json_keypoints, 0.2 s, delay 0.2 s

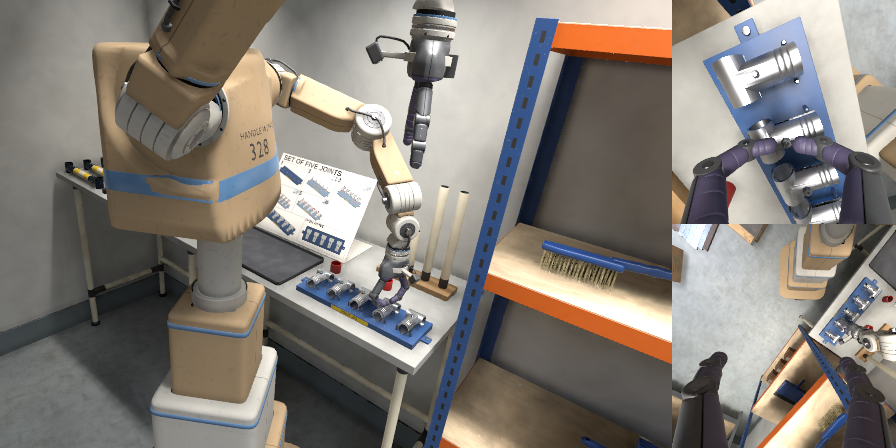R 364 -189 541, 0 0 -100, 0 100 0, 126, tips 0 -74 146, 0 74 147. L 412 136 47, 0 1 -100, -77 -63 0, 15, tips 0 17 130, 0 -15 130. Base. Camera 288 -831 670, -4 92 -39, 99 8 10
{"right": {"points": [364.3, -189.1, 660.9, 364.1, -262.2, 540.9, 364.1, -116.1, 540.9], "thumb": [0.0, -74.4, 146.1], "index": [0.0, 73.7, 146.7]}, "left": {"points": [412.4, 135.9, 167.4, 398.4, 125.3, 47.4, 425.6, 147.6, 47.4], "thumb": [0.0, 17.2, 129.9], "index": [0.0, -14.6, 130.0]}, "base": [0.0, 0.0, 0.000]}

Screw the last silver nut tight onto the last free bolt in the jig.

{"right": {"points": [364.2, -189.1, 661.0, 363.9, -262.1, 541.0, 363.9, -116.0, 541.0]}, "left": {"points": [412.2, 135.7, 171.4, 396.8, 123.9, 51.4, 426.8, 148.5, 51.4], "thumb": [0.0, 18.3, 129.9], "index": [0.0, -17.6, 130.0]}, "base": [0.2, -0.1, 0.000]}
